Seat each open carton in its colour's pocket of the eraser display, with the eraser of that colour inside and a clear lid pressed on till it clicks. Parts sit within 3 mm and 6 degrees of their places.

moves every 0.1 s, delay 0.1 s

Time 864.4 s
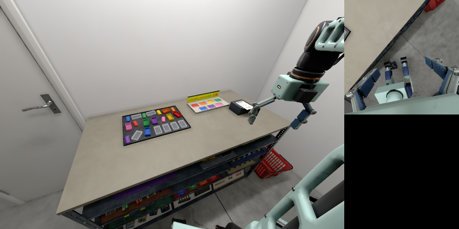C537 R596575329500600500598500481138e546505257

hold
B501499504
B504495514
B509490528
B514485542
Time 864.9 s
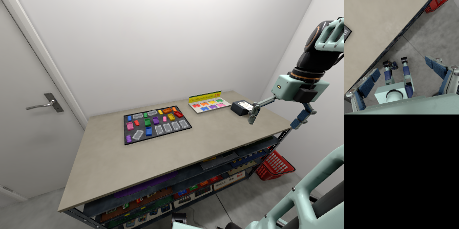C537 R596575329500600500598500481138e546505257

B518482554
B521479562
B523477569
B525476574
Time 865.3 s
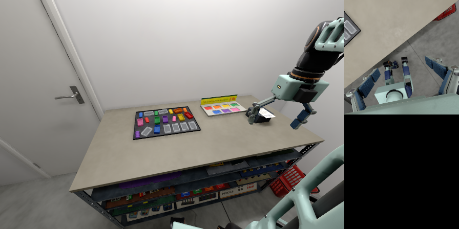C537 R596575329500600500598500481138e545505255

B525476574
B525476574
B523477569
B520480559
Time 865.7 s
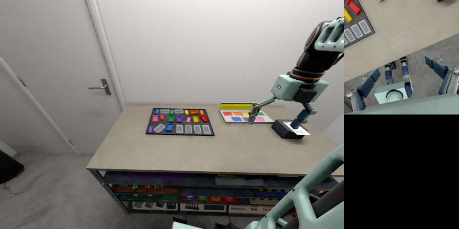C537 R596575329500600499598500481138e546505257

B517483550
B513487540
B508492527
B503496512
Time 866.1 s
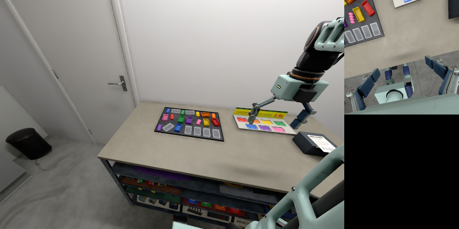C537 R596575329500600499598500481138e546505257

hold
hold
hold
hold
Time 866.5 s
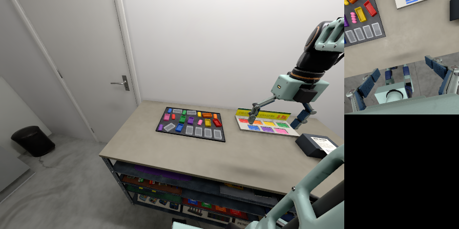C537 R596575329500600500598500481138e546505257

hold
R500499500
R500494500e500494500
R500486500e500486500
R500479500e500480500
R500474500e500479500
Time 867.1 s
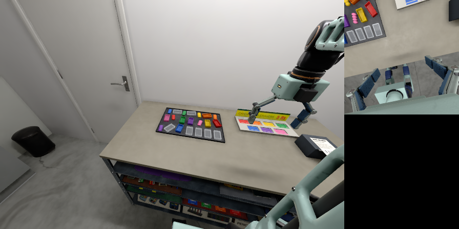C537 R596574329500600500598500481138e546503257

R500475500e500479500
R500479500e500479500
R500480500e500479500
R500479500e500480500
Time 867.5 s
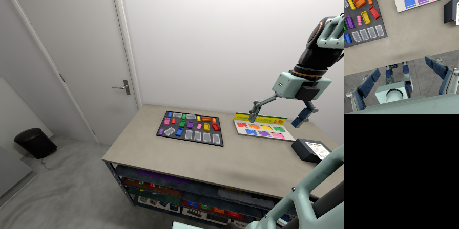C537 R596573329500600500598500481138e546504256

R500480500e500480500
R500481500e500480500
R500482500e500480500
R500485500e500480500
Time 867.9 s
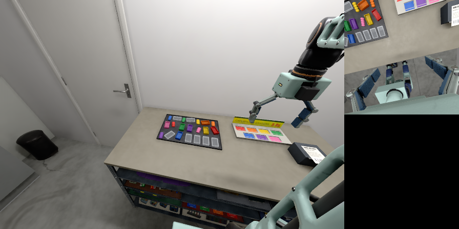C537 R596573329500600500598500481138e546504256

Re500486500
hold
R500500500
hold
